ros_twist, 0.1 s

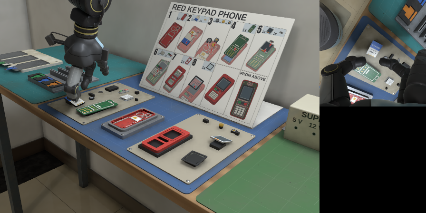R 697 -25 46, 9 24 -97, 97 22 14, 32, tips 0 -29 158, 30 122 159, 0 27 160, -30 125 157. Camera -11 -570 398, 84 35 -41, 40 -92 3

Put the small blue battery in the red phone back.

twist: {linear: {x: 0.016, y: 0.073, z: -0.049}, angular: {x: 0.23, y: 0.21, z: -1.00}}
gripper: {position: 0.032}
thumb: {thumb_x: 0.000, thumb_y: 0.000, thumb_z: 0.000}
index: {index_x: 0.000, index_y: 0.000, index_z: 0.000}
middle: {middle_x: 0.000, middle_y: 0.000, middle_z: 0.000}
ring: {ring_x: 0.000, ring_y: 0.000, ring_z: 0.000}
